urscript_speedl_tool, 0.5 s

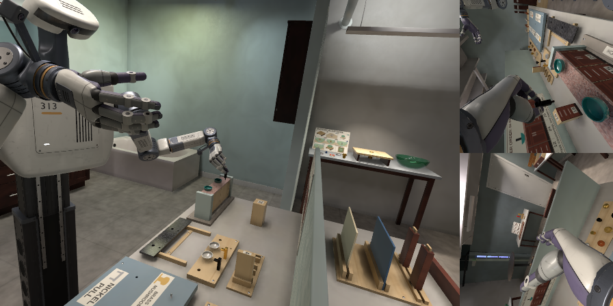R -147 14 440, 88 -12 46, 46 43 -78, 96, tips 15 -12 123, 21 106 124, 4 106 125, -13 107 122, -28 104 102. L 18 362 1109, 72 64 -27, 34 2 94, 1, tips 15 -35 124, 16 -57 126, 7 -45 63, -10 -43 56, -22 -42 51. Base. Camera 579, 3 24 97, 99 -11 0

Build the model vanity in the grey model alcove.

speedl(in_tool([0.000, 0.000, 0.000, 0.00, 0.00, 0.00]), a=5) # right
rq_move(0) # right
set_thumb([0.000, 0.000, 0.000]) # right
set_index([0.000, 0.000, 0.000]) # right
set_middle([0.000, 0.000, 0.000]) # right
set_ring([0.000, 0.000, 0.000]) # right
set_little([0.000, 0.000, 0.000]) # right
speedl(in_tool([0.072, 0.095, -0.004, 0.00, 0.00, 0.00]), a=5) # left
rq_move(254) # left
set_thumb([0.000, 0.000, 0.000]) # left
set_index([0.000, 0.000, 0.000]) # left
set_middle([0.000, 0.000, 0.000]) # left
set_ring([0.000, 0.000, 0.000]) # left
set_little([0.000, 0.000, 0.000]) # left
set_base([0.000, 0.000, 0.000])
